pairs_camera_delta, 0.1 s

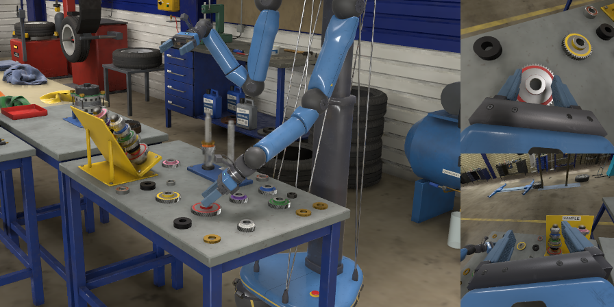R -232 -416 2408, -54 52 -66, -82 -18 54, 94. L -83 157 2084, -75 64 19, -2 -30 95, 61. Base. Camera 815, 1 -95 -30

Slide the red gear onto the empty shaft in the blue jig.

R: position x=+0 y=+0 z=+0 | L: position x=+0 y=+8 z=+3 | base forward=+0 left=+0 turn_left=+0.0
